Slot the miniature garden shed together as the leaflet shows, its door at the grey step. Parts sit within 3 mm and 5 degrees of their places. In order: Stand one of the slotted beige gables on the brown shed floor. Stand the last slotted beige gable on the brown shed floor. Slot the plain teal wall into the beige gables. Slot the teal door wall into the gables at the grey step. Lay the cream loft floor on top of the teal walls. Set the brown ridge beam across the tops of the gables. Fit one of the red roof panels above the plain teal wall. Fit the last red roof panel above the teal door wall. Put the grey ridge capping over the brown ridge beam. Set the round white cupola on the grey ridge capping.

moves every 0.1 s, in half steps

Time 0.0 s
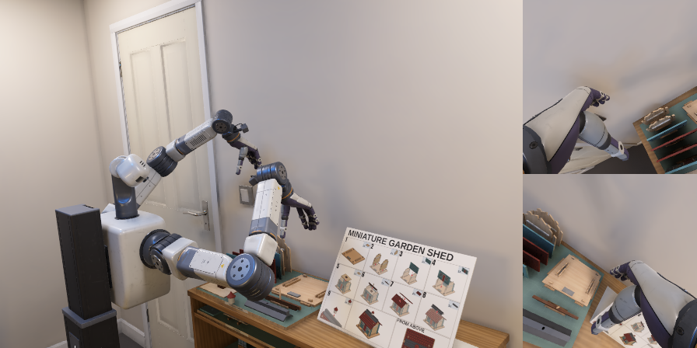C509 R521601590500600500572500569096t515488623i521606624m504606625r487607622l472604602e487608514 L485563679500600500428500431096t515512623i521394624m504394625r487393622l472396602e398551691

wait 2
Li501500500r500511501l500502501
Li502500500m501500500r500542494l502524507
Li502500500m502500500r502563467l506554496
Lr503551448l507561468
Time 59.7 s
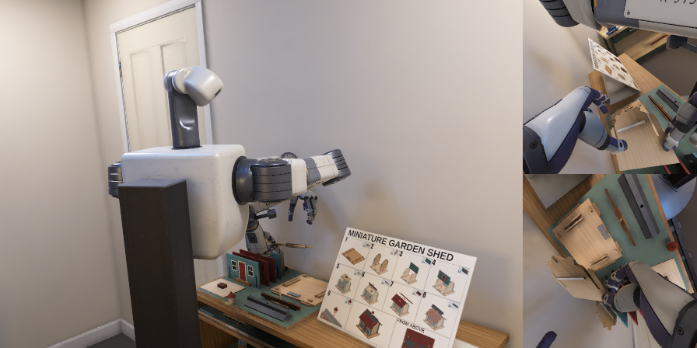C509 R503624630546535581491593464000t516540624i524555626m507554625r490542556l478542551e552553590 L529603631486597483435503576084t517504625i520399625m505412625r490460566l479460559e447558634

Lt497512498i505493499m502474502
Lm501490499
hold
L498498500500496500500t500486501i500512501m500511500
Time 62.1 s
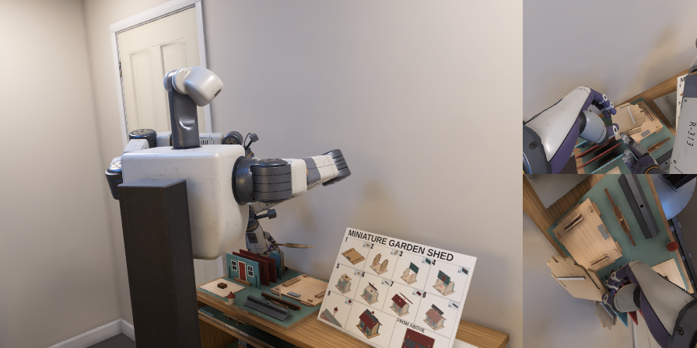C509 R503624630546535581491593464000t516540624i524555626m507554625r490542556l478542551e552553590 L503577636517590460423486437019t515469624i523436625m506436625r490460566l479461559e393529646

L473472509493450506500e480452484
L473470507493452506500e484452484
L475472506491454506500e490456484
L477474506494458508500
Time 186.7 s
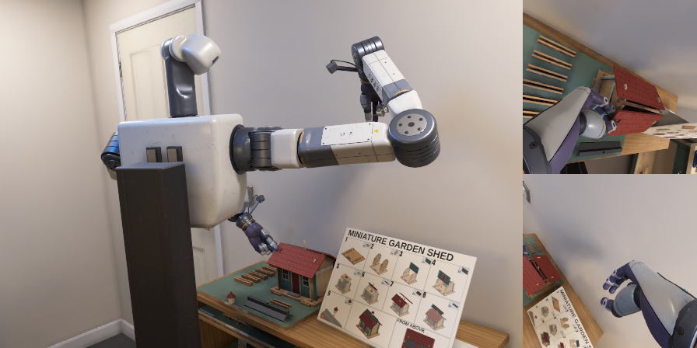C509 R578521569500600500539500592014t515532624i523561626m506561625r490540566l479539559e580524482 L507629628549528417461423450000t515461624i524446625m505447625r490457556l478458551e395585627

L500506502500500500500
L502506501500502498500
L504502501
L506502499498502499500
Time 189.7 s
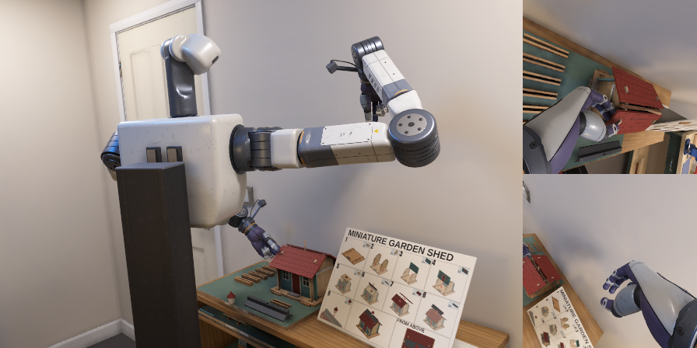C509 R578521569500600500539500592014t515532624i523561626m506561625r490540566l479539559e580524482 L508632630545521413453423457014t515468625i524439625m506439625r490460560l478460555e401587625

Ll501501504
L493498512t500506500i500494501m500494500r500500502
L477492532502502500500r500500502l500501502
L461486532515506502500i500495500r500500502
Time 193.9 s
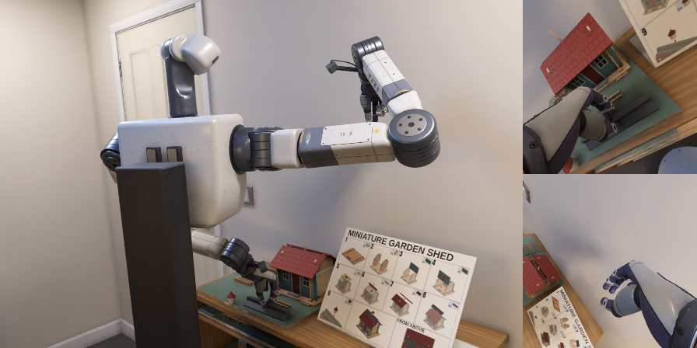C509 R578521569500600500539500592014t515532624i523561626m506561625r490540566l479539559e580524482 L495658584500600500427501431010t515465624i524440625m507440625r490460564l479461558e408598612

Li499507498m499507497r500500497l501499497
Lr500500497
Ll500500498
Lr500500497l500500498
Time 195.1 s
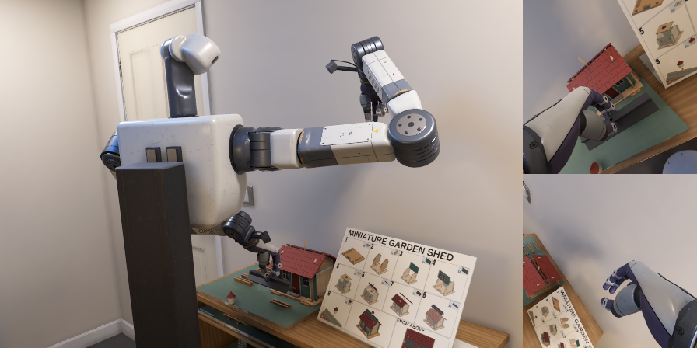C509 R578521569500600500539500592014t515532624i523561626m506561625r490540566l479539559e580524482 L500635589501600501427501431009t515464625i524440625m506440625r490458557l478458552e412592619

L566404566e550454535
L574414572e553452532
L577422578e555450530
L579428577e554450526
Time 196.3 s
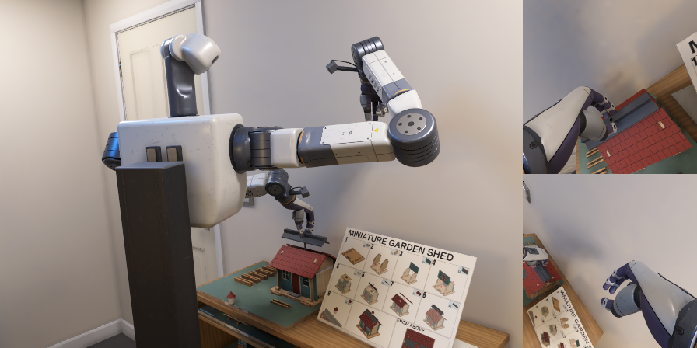C509 R578521569500600500539500592014t515532624i523561626m506561625r490540566l479539559e580524482 L531612618500600500427500431009t515464625i524440625m506440625r490457556l478458551e434574627

L500500500
hold
hold
L498504500
L498506500501502496500
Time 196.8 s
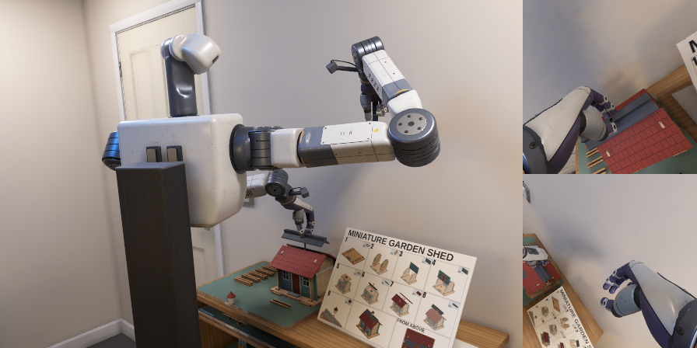C509 R578521569500600500539500592014t515532624i523561626m506561625r490540566l479539559e580524482 L531613618500600501427501431009t515464625i524440625m506440625r490457556l478458551e433574627

L500510498
L500512500501502498500
L500512500
L500512500
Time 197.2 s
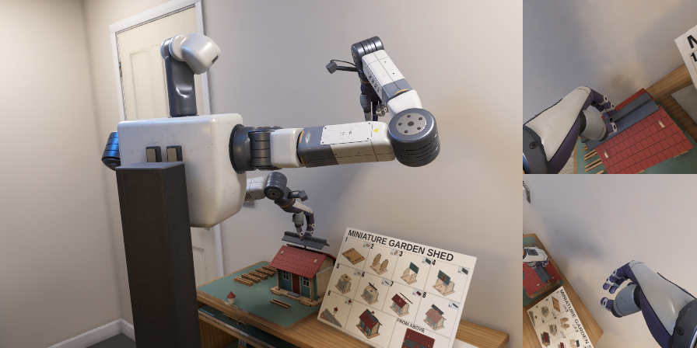C509 R578521569500600500539500592014t515532624i523561626m506561625r490540566l479539559e580524482 L531615618502600501426502432009t515464625i524440625m506440625r490457556l478458551e432575627

L500512500
L500514500
L500512500
L500512500
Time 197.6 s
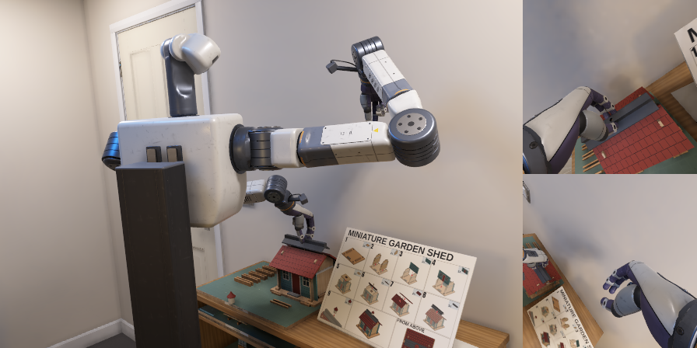C509 R578521569500600500539500592014t515532624i523561626m506561625r490540566l479539559e580524482 L531618618502600501427502432009t515464625i524440625m506440625r490457556l478458551e432576626

L500512500
L500512500
L500512500
L500512500
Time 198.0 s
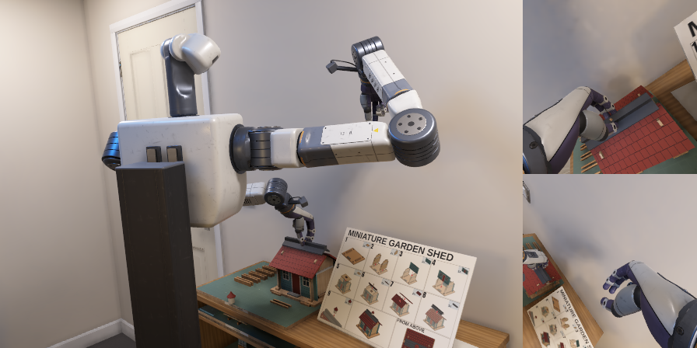C509 R578521569500600500539500592014t515532624i523561626m506561625r490540566l479539559e580524482 L531620618502600501427502432009t515464625i524440625m506440625r490457556l478458551e431577625

L500512498
L500512500
L500510500t500487495i498508497m500507497l500500499
hold
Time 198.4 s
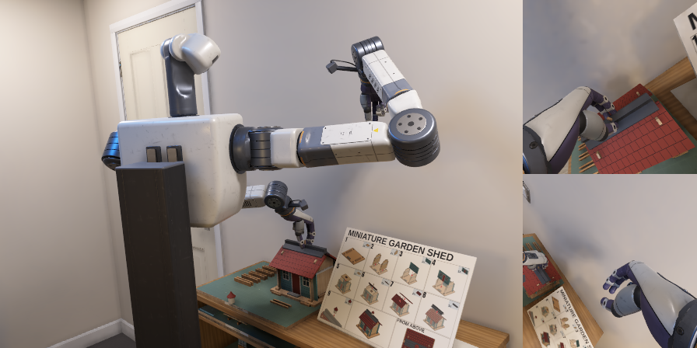C509 R578521569500600500539500592014t515532624i523561626m506561625r490540566l479539559e580524482 L531622618502600501427502432009t515465624i524440625m506440625r490457556l478458551e431578625

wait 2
Lt501490497i499505498m500505498
L500502500t500496499i500502499m500502499
Lt500501500i500499500m500499500
L500500500t500503500i500497500m500497500
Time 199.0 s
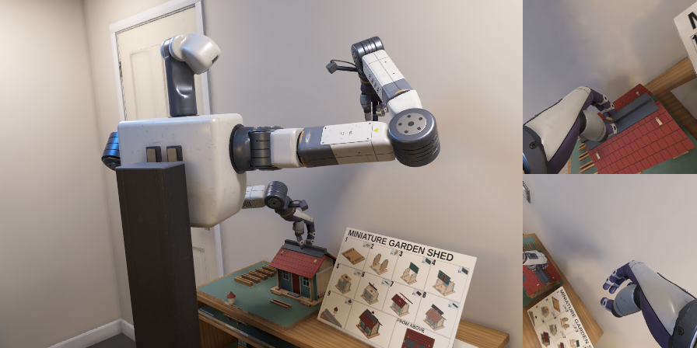C509 R578521569500600500539500592014t515532624i523561626m506561625r490540566l479539559e580524482 L531622618502600501427503432012t515466624i524439625m506439625r490457556l478458551e431578625

Lt500505500i500495500m500495500
Lt500508500i500493500m500493500r500502504l501502502
Lt500505500i500496500m500496500r500501503l501502505
Lr500502507
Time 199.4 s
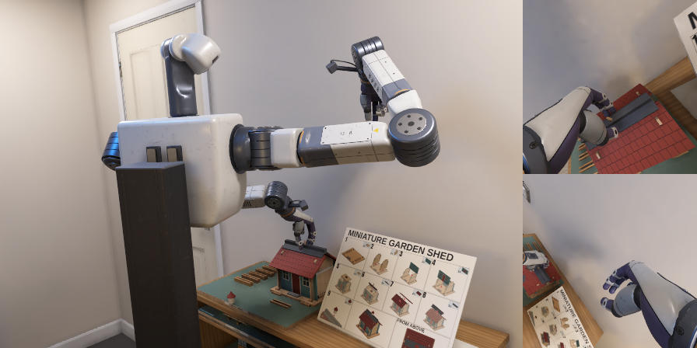C509 R578521569500600500539500592014t515532624i523561626m506561625r490540566l479539559e580524482 L531622618502600501427502432025t514473624i524433625m506433625r490458559l479460554e431578625

Lr500500504
L500486500t500508500i500493500m500492500r500500504l500500503
L500460500r500500502l500500503e503482514
L480446495m500494500r500500502e489480521
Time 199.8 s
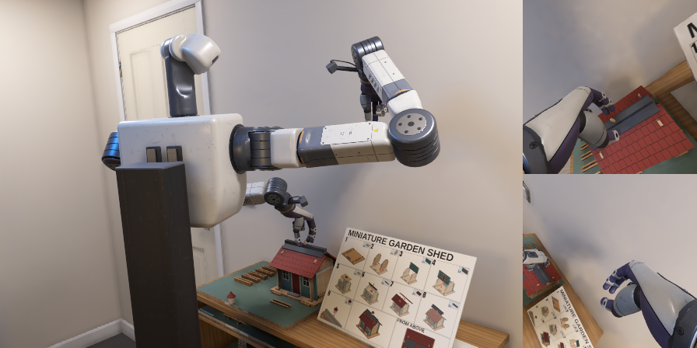C509 R578521569500600500539500592014t515532624i523561626m506561625r490540566l479539559e580524482 L531617618502600501427503432038t514479624i524427625m506426625r490459564l478461558e431577625

L443448487l500500502e461488526
L408478480r500501501e430506524
L387512477r500501501
L380540474499500502500r500501501
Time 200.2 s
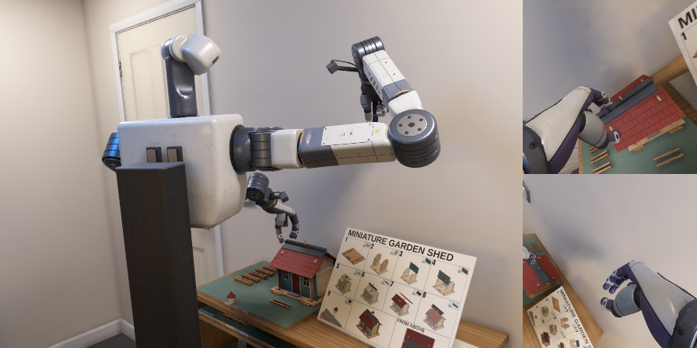C509 R578521569500600500539500592014t515532624i523561626m506561625r490540566l479539559e580524482 L513615614503600502427503432040t514481624i524426625m506426625r490460565l478461559e420577630

L378552473
L380554472499498502500e387520493
L382554472
L382552474
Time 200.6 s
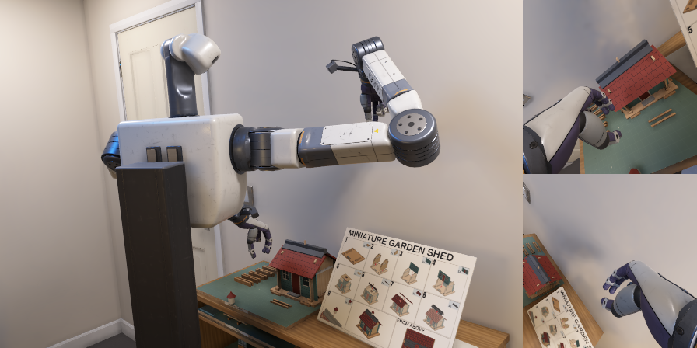C509 R578521569499600500539500592014t515532624i523561626m506561625r490540566l479539559e580524482 L492624610502600501427502432040t514481624i524426625m506426625r490460566l478461559e397582629

L382556474499500502500
L393562475
L410572479499500502500e412498470
L436576485e438500474
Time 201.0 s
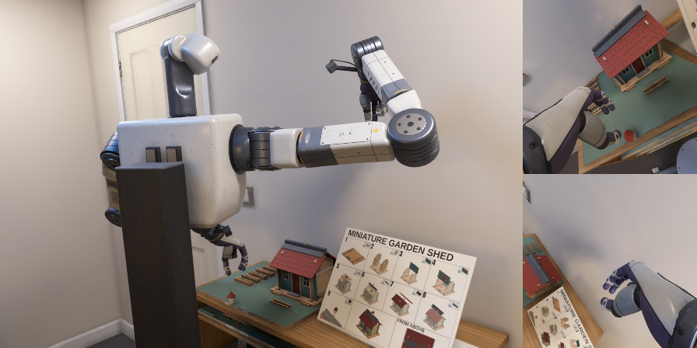C509 R578521569500600500539500592014t515532624i523561626m506561625r490540566l479539559e580524482 L468638605501600500427501432040t514481624i524426625m506426625r490460566l478461559e376583623

L461574493e464504478
L483560496
L493544498
L500526500
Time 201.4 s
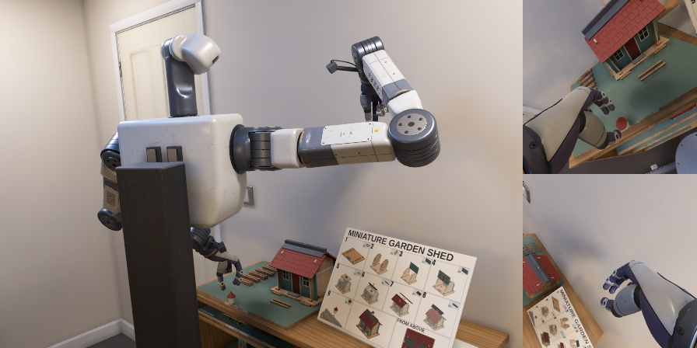C509 R578521569500600500539500592014t515532624i523561626m506561625r490540566l479539559e580524482 L465649604500600500427500431040t514481624i524426625m506426625r490460566l478461559e371585620

L500512500
hold
hold
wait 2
L500518502
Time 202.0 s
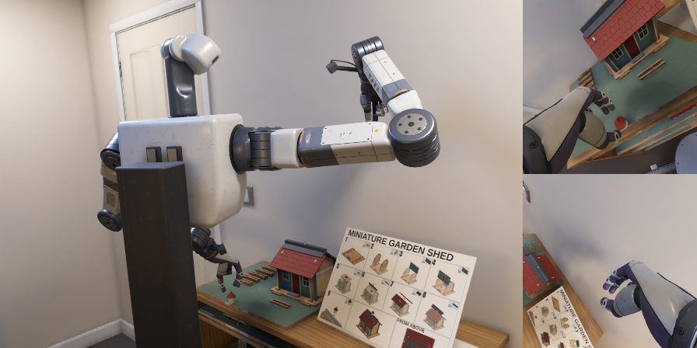C509 R578521569500600500539500592014t515532624i523561626m506561625r490540566l479539559e580524482 L465650604500600500427500432040t514481624i524426625m506426625r490460566l478461559e371585619

L500536502
L500548500
L500546500
L500538498e507508494
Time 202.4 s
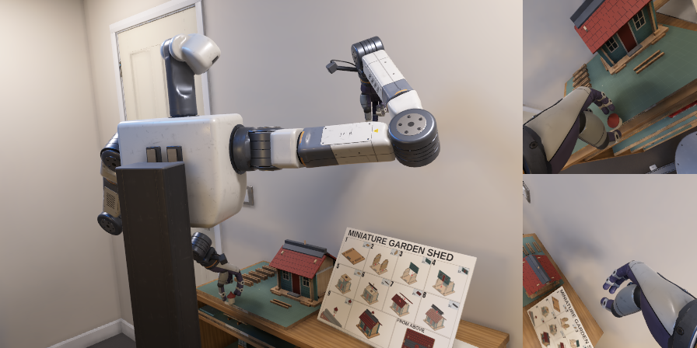C509 R578521569500600500539500592014t515532624i523561626m506561625r490540566l479539559e580524482 L465659604500600500427500432040t514481624i524426625m506426625r490460566l478461559e371588617

L500526500
hold
L500506500
L500500500
hold
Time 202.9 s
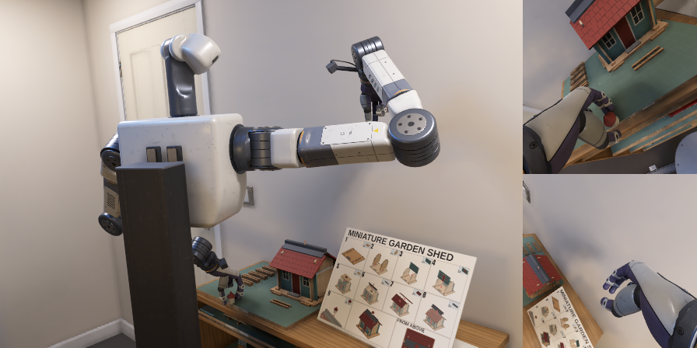C509 R578521569500600500539500592014t515532624i523561626m506561625r490540566l479539559e580524482 L465662604500600500427500431040t514481624i524426625m506426625r490460566l478461559e372588617

hold
Lt501495500i500504500m500505500
hold
Lt500495500i500504500m500505500
Lt500496500i500504500m500505500
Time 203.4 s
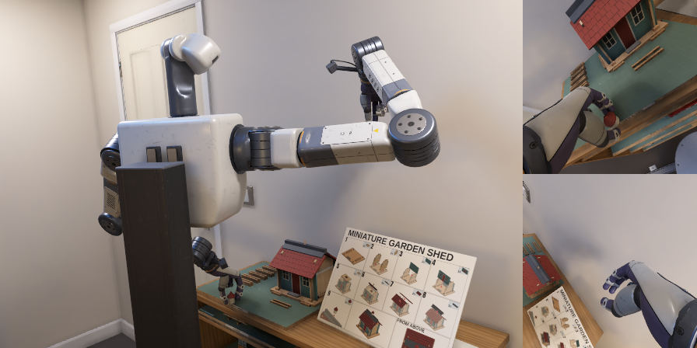C509 R578521569500600500539500592014t515532624i523561626m506561625r490540566l479539559e580524482 L465661604500600500427500431031t515476624i524430625m506430625r490460566l478461559e372588617

Lt500496500i500504500m500505500
Lt500496500i500504500m500505500
Lt500496500i500504500m500505500
Lt500496500i500504500m500505500
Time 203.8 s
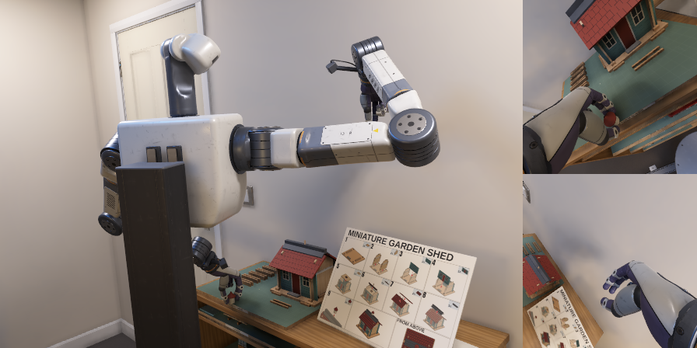C509 R578521569500600500539500592014t515532624i523561626m506561625r490540566l479539559e580524482 L465661604500600500427500431021t515472624i524435625m506437625r490460566l478461559e372588617

Lt500496500i500504500m500505500
Lt500496500i500504500m500505500
Lt500499500i500499500m500501500
Lt500495499i499501500m500502499
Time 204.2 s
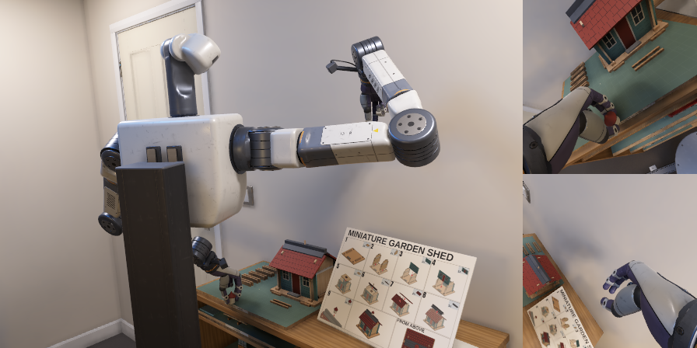C509 R578521569500600500539500592014t515532624i523561626m506561625r490540566l479539559e580524482 L465661604500600500427500431016t515470625i524438625m506440626r490460566l478461559e372588617

Lt501490497i499503499m500504498r500500498l501500498
Lt501488496i499506498m499506497r500500497
Ll501499497
Lt500489497i499507498m500507497r500500497
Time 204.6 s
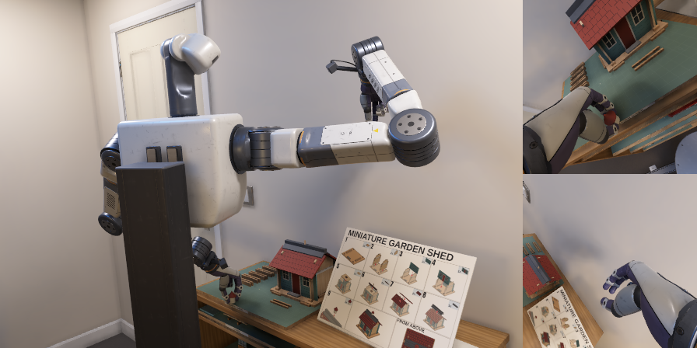C509 R578521569500600500539500592014t515532624i523561626m506561625r490540566l479539559e580524482 L465661604500600500427500431014t516468624i524437625m506441625r490460563l479460557e372588617

Lt500493499i499505499m500504499r500500497l500500498
Lr500500497l500500498
Lt500492498r500500497l500500498
L502496500l500499498
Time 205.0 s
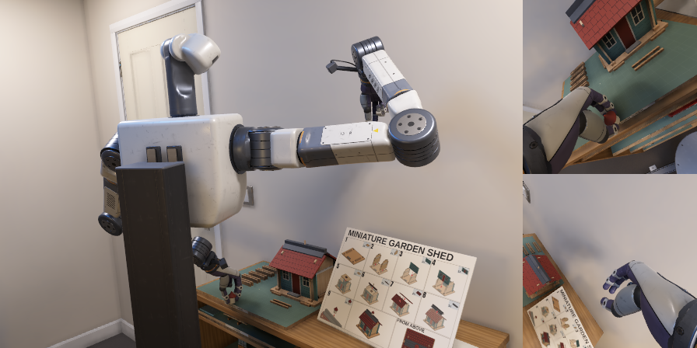C509 R578521569500600500539500592014t515532624i523561626m506561625r490540566l479539559e580524482 L465661604500600500427500431014t515468625i524438625m506441625r490460560l479460554e372588617

L504476501
L513450503r500499498l500499498
L537426509
L566414517e556492535
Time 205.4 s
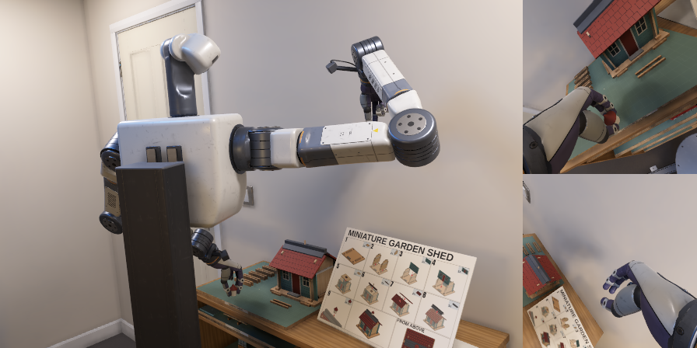C509 R578521569500600500539500592014t515532624i523561626m506561625r490540566l479539559e580524482 L468653605501600500427501431014t515468624i524438625m506441626r491459557l478459552e373587619

L590414521r499499499e584494541
L603418524e598492539
L607422525e605490532
L606422527500498500500e606486527
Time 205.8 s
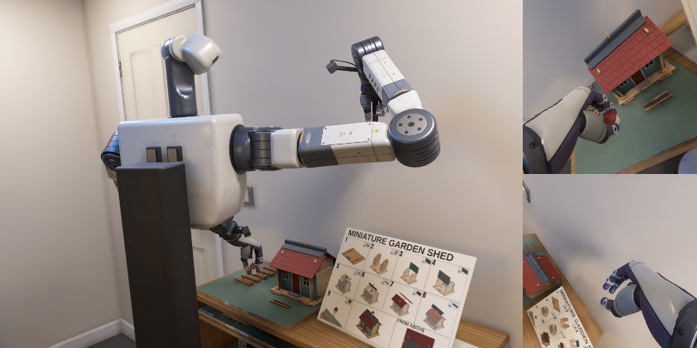C509 R578521569500600500539500592014t515532624i523561626m506561625r490540566l479539559e580524482 L487637609500600500427500432014t515468624i524438625m506441626r490458557l478459552e392585626

L605422525e607480523
L605422525e606474519
L605424525e605468515
L605426525
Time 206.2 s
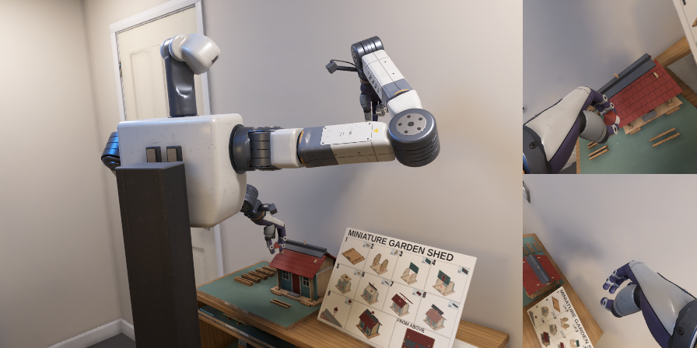C509 R578521569500600500539500592014t515532624i523561626m506561625r490540566l479539559e580524482 L505623613500600500428500431014t515468624i524438625m506441626r490458557l478459552e413581629

L600430522
L592440520
L575466518t499493498r500499500
L560492516
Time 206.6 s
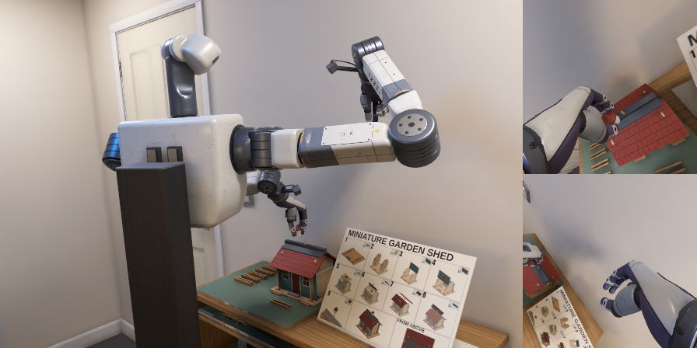C509 R578521569500600500539500592014t515532624i523561626m506561625r490540566l479539559e580524482 L526610617500600500428500431014t515468624i524438625m506441626r490458557l478459552e430574629

L535514510
L516522504
hold
L498508499
